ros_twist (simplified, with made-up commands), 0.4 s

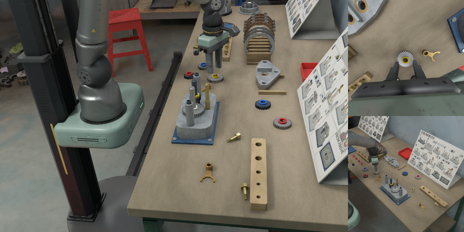R 421 113 49, 0 -1 -100, -50 -86 1, 38. Camera 550 -1071 638, -20 81 -55, 98 18 -9

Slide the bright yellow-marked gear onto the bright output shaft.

twist: {linear: {x: 0.004, y: -0.001, z: -0.053}, angular: {x: 0.02, y: 0.00, z: 0.01}}
gripper: {position: 0.038}
